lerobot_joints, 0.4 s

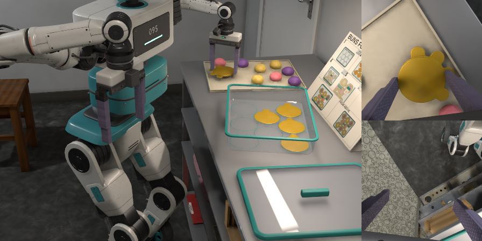R joints 2 110 20 116 -62 100 -148, 324 -391 271, 0 0 -100, 0 100 0, 128. L joints 97 135 -105 126 80 -85 91, 140 535 39, -1 0 -100, -99 -15 1, 93. Torso joints 335. Base. Camera 1018 -1239 901, -46 74 -49, 85 53 0
{"right_j1.pos": 2.2, "right_j2.pos": 109.5, "right_j3.pos": 19.6, "right_j4.pos": 116.3, "right_j5.pos": -62.5, "right_j6.pos": 99.6, "right_j7.pos": -148.2, "right_grip.pos": 100, "left_j1.pos": 97.4, "left_j2.pos": 134.6, "left_j3.pos": -105.4, "left_j4.pos": 125.8, "left_j5.pos": 79.6, "left_j6.pos": -85.3, "left_j7.pos": 91.3, "left_grip.pos": 73, "t1.pos": 335.0, "forward.pos": 0.0, "left.pos": 0.0, "turn_left.pos": 0.0}

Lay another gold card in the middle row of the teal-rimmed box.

{"right_j1.pos": 2.1, "right_j2.pos": 109.8, "right_j3.pos": 19.7, "right_j4.pos": 116.1, "right_j5.pos": -62.3, "right_j6.pos": 99.6, "right_j7.pos": -148.3, "right_grip.pos": 100, "left_j1.pos": 97.2, "left_j2.pos": 132.1, "left_j3.pos": -94.7, "left_j4.pos": 129.0, "left_j5.pos": 86.4, "left_j6.pos": -93.9, "left_j7.pos": 94.3, "left_grip.pos": 70, "t1.pos": 333.6, "forward.pos": -0.1, "left.pos": 0.0, "turn_left.pos": 0.0}
